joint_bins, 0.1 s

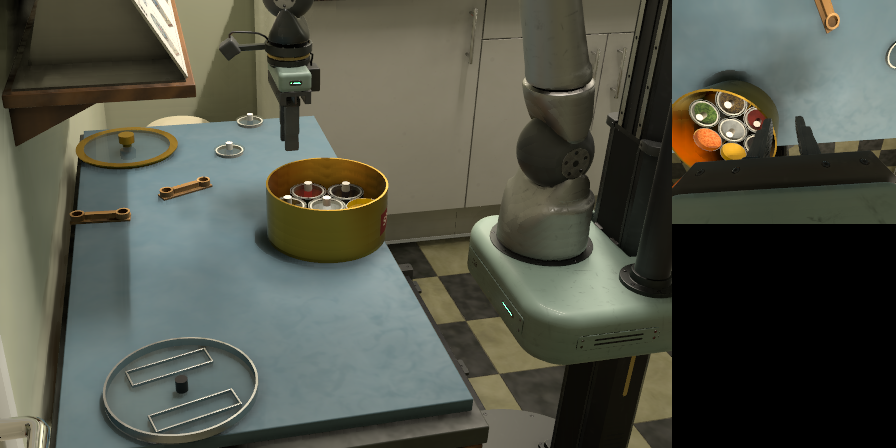R joints -8 7 -24 113 4 61 -18, 438 -100 952, 0 1 -100, 1 -100 -1, 30. Torso joints 394. Base. Camera 638 1080 1452, -20 -86 -48, -98 22 2

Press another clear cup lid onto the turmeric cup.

131 137 119 120 134 128 114 69 128 128 128 128
